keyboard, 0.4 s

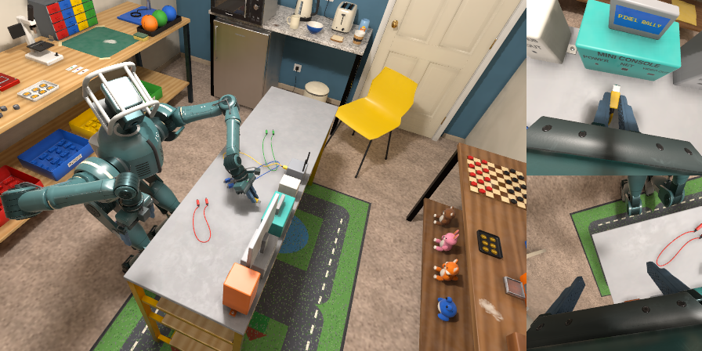R -308 899 584, 0 100 0, 38 0 93, 110. L 83 1096 906, 53 81 -25, -42 0 -91, 15. Base. Camera 1160, 8 72 69, 99 -11 0

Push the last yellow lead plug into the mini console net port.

L> d12 f13 s18 q2 x7
